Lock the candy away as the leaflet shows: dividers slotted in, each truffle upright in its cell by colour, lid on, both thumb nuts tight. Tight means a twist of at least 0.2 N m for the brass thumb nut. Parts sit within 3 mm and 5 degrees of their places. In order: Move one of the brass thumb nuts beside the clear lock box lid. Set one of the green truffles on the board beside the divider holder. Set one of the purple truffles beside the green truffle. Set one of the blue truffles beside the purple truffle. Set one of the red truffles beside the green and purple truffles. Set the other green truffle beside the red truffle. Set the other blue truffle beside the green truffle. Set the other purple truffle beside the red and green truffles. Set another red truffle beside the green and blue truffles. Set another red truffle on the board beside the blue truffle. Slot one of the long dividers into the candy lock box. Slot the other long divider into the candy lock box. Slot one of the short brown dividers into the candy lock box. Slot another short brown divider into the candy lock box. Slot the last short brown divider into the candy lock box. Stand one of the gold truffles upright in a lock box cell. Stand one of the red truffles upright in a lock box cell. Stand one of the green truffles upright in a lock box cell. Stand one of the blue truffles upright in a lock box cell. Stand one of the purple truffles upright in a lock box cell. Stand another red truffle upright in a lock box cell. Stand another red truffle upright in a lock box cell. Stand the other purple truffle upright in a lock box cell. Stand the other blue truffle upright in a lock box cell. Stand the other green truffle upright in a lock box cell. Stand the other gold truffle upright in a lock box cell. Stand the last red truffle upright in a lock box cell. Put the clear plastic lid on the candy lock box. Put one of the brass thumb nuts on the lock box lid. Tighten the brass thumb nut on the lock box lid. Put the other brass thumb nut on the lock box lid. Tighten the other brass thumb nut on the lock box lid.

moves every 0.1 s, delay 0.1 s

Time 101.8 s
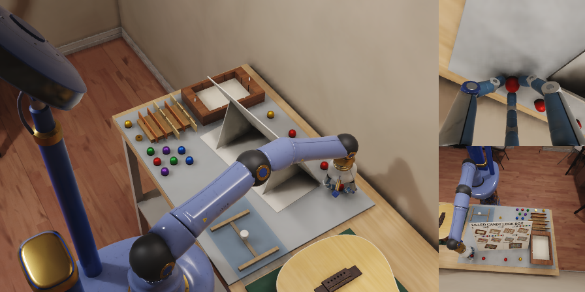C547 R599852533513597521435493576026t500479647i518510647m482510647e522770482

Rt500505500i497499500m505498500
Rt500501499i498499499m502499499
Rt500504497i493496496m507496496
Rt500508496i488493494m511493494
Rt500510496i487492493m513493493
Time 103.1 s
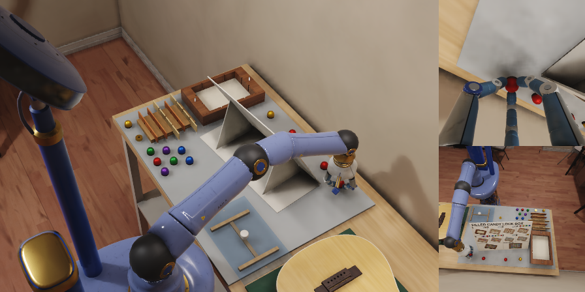C547 R597846530513597521434493575020t500482646i516509646m484509646e520764482

R466495459500496501500
R464499458499495501500
R462500460499495501500
R459500464499494501500
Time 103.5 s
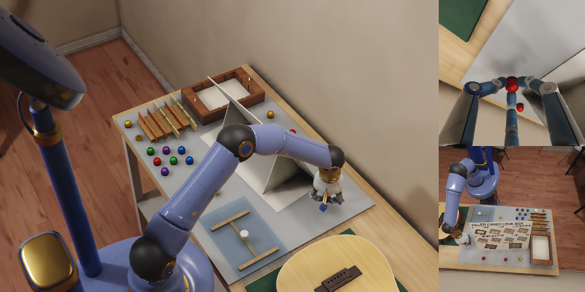C547 R580844511512597523429492570020t500482646i516509646m484509646e509737475

R454500472499494501500e479469485
R451500481499494501500e477473489
R448500494499493501500
R447501505499493501500
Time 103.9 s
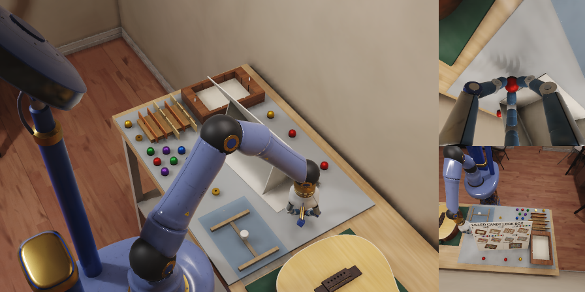C547 R559843502510597523423493563020t500482646i516509646m484509646e499724469

R448501515499494501500
R451500522499495501500
R453500526499495501500
R453500528500495501500e474496509
